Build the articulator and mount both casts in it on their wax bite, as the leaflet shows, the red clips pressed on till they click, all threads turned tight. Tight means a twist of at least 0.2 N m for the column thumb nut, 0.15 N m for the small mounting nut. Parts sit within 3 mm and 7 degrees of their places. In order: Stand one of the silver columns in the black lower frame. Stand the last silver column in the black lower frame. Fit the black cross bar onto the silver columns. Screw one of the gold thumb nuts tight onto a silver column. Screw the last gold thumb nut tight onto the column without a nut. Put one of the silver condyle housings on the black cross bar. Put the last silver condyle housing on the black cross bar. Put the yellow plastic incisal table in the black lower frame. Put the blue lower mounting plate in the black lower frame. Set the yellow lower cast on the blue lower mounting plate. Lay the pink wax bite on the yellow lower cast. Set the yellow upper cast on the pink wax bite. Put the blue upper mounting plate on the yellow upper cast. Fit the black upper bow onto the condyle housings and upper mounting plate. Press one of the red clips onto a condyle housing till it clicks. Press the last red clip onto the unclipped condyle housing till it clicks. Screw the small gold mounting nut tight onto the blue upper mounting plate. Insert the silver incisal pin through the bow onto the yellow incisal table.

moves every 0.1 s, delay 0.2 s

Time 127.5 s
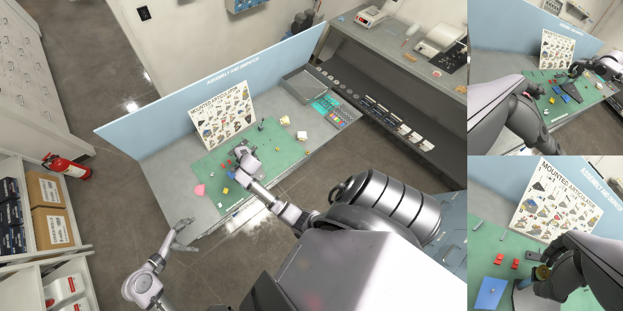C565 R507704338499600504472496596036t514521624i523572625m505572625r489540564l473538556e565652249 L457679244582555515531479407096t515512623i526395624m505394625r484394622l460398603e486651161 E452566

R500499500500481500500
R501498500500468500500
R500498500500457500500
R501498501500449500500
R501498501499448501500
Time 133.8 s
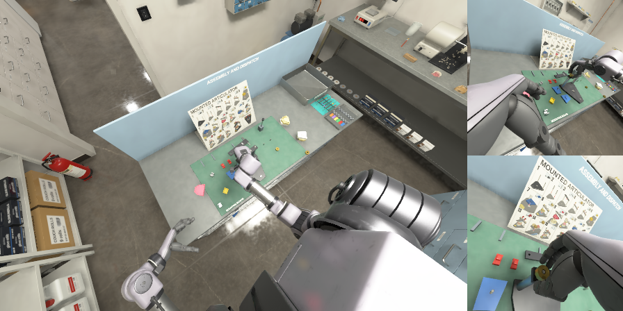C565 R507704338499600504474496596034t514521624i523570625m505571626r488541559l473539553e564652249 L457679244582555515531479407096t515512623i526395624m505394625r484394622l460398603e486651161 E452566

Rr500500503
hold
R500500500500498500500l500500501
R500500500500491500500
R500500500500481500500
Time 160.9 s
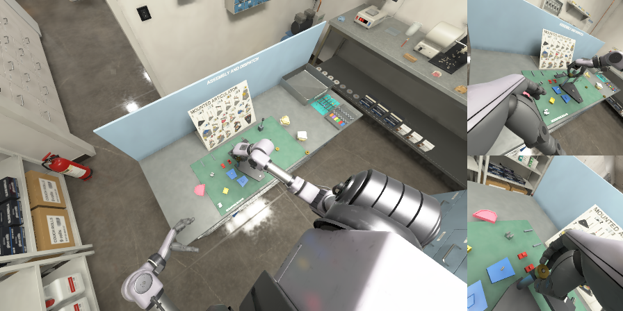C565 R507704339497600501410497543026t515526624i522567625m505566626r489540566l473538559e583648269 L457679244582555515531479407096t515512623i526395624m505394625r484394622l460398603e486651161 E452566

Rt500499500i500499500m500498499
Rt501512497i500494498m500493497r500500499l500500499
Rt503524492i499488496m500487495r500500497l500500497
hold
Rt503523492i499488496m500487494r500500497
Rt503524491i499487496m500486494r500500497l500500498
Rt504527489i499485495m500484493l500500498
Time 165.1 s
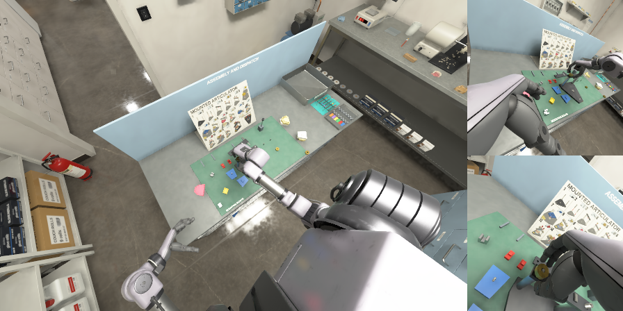C565 R507704339498600503438496578037t514521624i523574625m505572626r489541562l473539555e575651256 L457679244582555515531479407096t515512623i526395624m505394625r484394622l460398603e486651161 E452566

Rm500499500r500500502
Rr500500501
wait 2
R500500500500505500500t500503500i500497500m500496500
R499500500500508500500t500505500i500495500m500494500
R499500499500506500500
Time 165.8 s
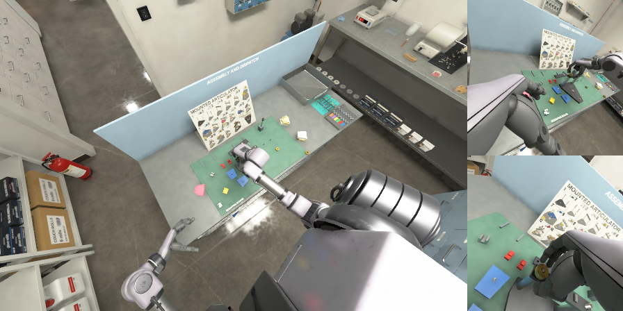C565 R507704339498600503438496578036t515521624i523572625m505572626r489540566l473538560e575651256 L457679244582555515531479407096t515512623i526395624m505394625r484394622l460398603e486651161 E452566

Rt500504500i500495500m500494500
Rt500504500i500495500m500494500
Rt500504500m500494500
R500500500t500504500i500501500m500499499
Rt500501500i500499500m500498499
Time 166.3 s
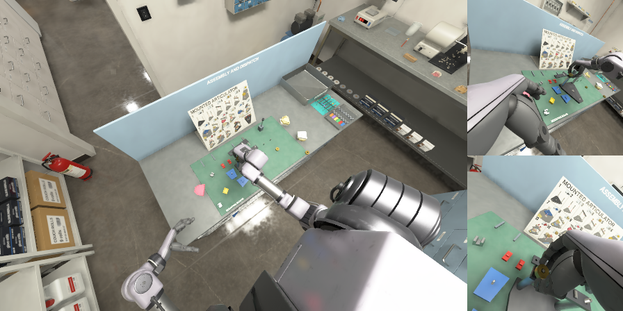C565 R507704339498600503444496583023t515527624i522566625m505564626r489540566l473538560e573651254 L457679244582555515531479407096t515512623i526395624m505394625r484394622l460398603e486651161 E452566

Rt501513497i499492498m500492497r500500499l500500499
Rt502525491i499485495m500485494r500500497l500500497
Rt504533485i498481493m500481491
Rr500500497
Rt504533485i498481493m500482491r500500497l500500498
Rt504532486l500500498
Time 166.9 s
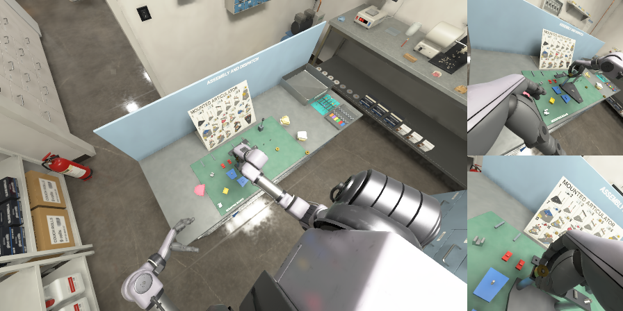C565 R507704339498600503444496583017t515531624i522564625m505561626r489540564l473538557e573651255 L457679244582555515531479407096t515512623i526395624m505394625r484394622l460398603e486651161 E452566

R500500500500501500500r500500497l500500498
R500501500500505500500r500501497l500500498
R500502500500510500500
R500502500500514500500r500501497l500501498
R500502500500516500500
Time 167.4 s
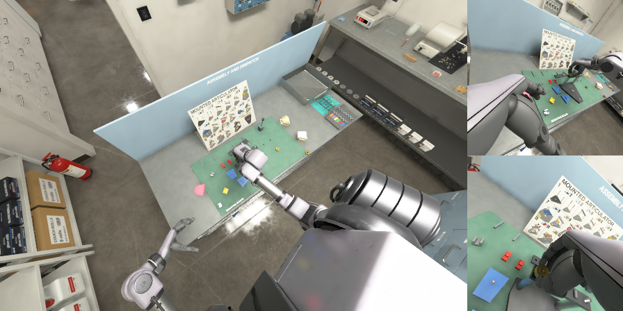C565 R507704339498600503445496584017t515531624i522564625m505561625r489540560l473538555e572651254 L457679244582555515531479407096t515512623i526395624m505394625r484394622l460398603e486651161 E452566

R501502501500517499500t507533485r500501498l500501498
R501501500500517499500
R501502500500516499500t510533485i499484494r500502499l500501499
R502502500500513500500
R502501500500508500500t513534485l500501499
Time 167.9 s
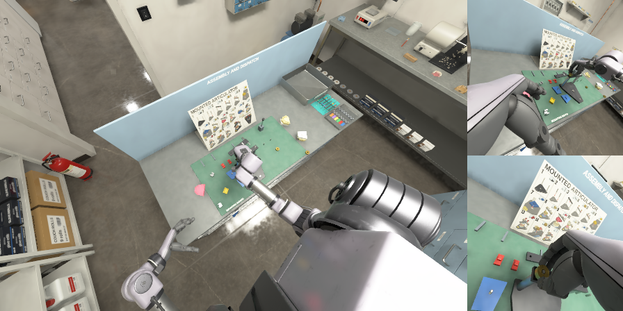C565 R506704339499600504471496596016t510531624i522562625m505562625r488542556l473539552e565652250 L457679244582555515531479407096t515512623i526395624m505394625r484394622l460398603e486651161 E452566

hold
hold
Rt511526491i499488496m500486494
Rt504509498i500496499m500495498
Rt499500500i500501500m500501500
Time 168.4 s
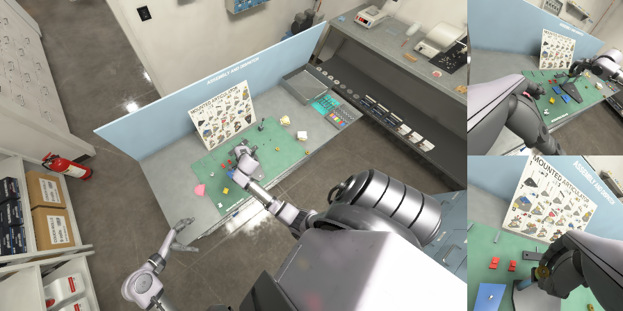C565 R506704339499600504482496598016t510531624i522562625m505562625r488543555l472540551e563652250 L457679244582555515531479407096t515512623i526395624m505394625r484394622l460398603e486651161 E452566

Rt499500500
Rt500499500m500501500
Ri500500499
Rt500497500i500502500m500503500
Rt502493500i501507500m500508499r500499503l500499503
Rt504492500i501511500m500509499r500499505l500499504
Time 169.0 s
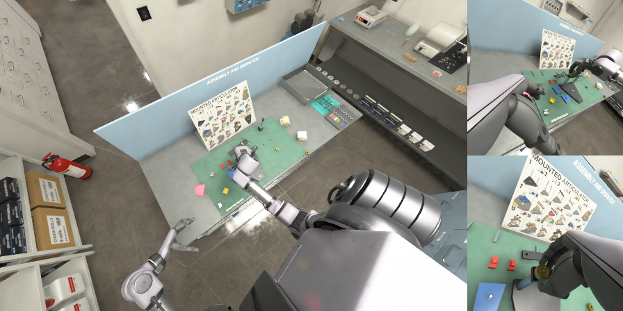C565 R507704339499600504483496598021t509528624i522565625m505564626r488543555l472540551e562652250 L457679244582555515531479407096t515512623i526395624m505394625r484394622l460398603e486651161 E452566

Rt505495500i501508500m500506499r500499506l500499504
Ri500503500m500502500r500499505l500499505
Ri500498500r500499505l500499504
Rr500498504l500499504
Rt501500500
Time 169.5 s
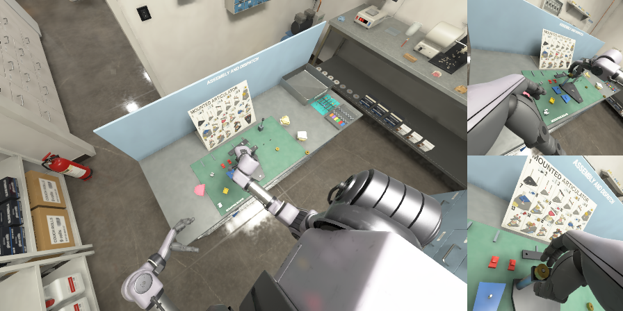C565 R507704339499600504483496598037t514521624i523574625m505572625r488542562l473538556e562652250 L457679244582555515531479407096t515512623i526395624m505394625r484394622l460398603e486651161 E452566

hold
Rr500500501
hold
Rt500497500i500503500m500503500
R500495500t500494500i501507500m500507500
R501488499500499500500t500491500i501510500m500510500
R502479496499496501500t500489500i501511500m500511500
R505474491499493502500t500488500i501511500m500511500
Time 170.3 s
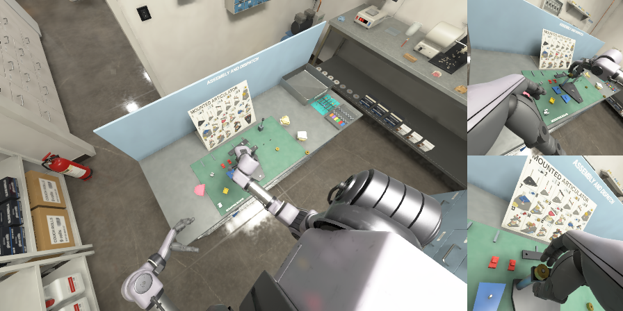C565 R507704339499600504483496598042t515519624i523575625m505575625r489540566l473538559e562652249 L457679244582555515531479407096t515512623i526395624m505394625r484394622l460398603e486651161 E452566

R511477480499490503500
R517486469499487503500
R518495465498486503500
R517503467498486504500
R513518475497485504500
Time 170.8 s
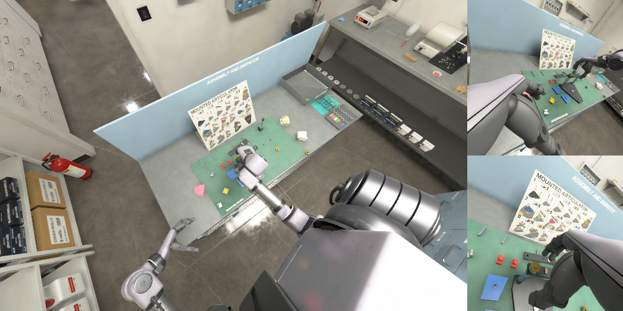C565 R510694333496600503472496596069t515505624i524589625m505589625r489540566l473538559e570650243 L457679244582555515531479407096t515512623i526395624m505394625r484394622l460398603e486651161 E452566

R511534481497483504500
R507546489497482504500
R504550494496482504500
R503549498496485504500
R502541500498489503500
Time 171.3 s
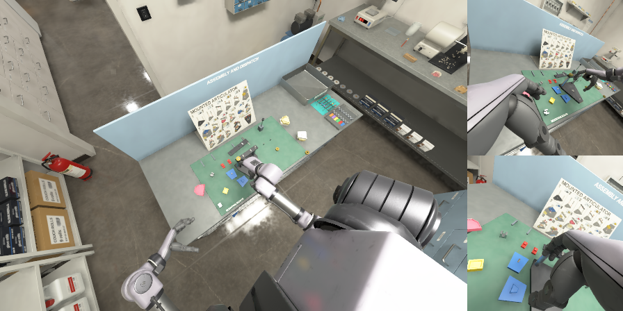C565 R517705319489599496444497583070t515504624i524589625m505589625r489540566l473538559e586645238 L457679244582555515531479407096t515512623i526395624m505394625r484394622l460398603e486651161 E452566

R501531500499493502500
R500523500499496501500
R500514501
R500508501
hold
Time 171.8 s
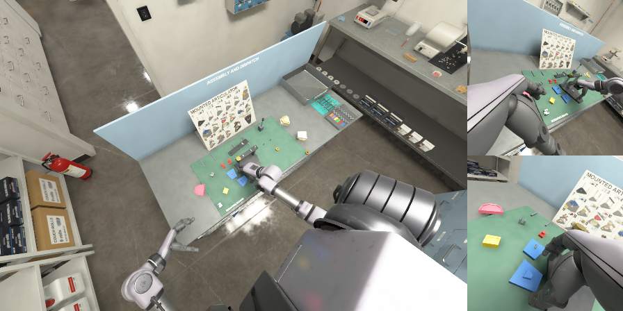C565 R517724318486599490429497571070t515504624i524589625m505589625r489540566l473538559e588647247 L457679244582555515531479407096t515512623i526395624m505394625r484394622l460398603e486651161 E452566

R500501500
hold
hold
R500505499
R499511498
R499513498
